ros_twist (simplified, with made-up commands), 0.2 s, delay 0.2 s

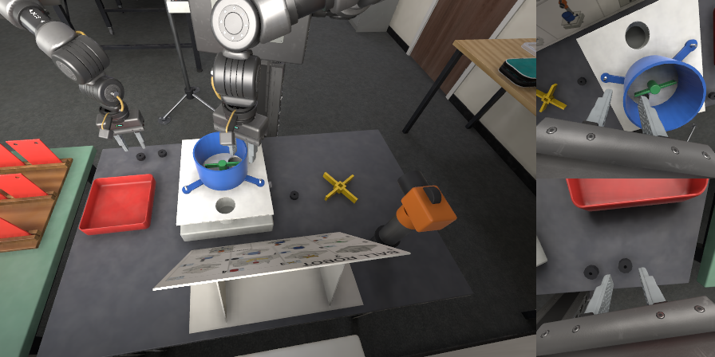R 431 -317 68, 0 -1 -100, 43 -90 0, 42. L 516 61 209, 0 0 -100, -29 -96 0, 42. Base. Camera 907 162 667, -58 -5 -81, -15 99 5

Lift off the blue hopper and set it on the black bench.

right_twist: {linear: {x: 0.000, y: 0.000, z: 0.000}, angular: {x: 0.00, y: 0.00, z: 0.00}}
right_gripper: {position: 0.042}
left_twist: {linear: {x: 0.000, y: -0.004, z: -0.028}, angular: {x: -0.04, y: -0.02, z: 0.05}}
left_gripper: {position: 0.034}
cmd_vel: {linear: {x: 0.000, y: 0.000}, angular: {z: 0.00}}
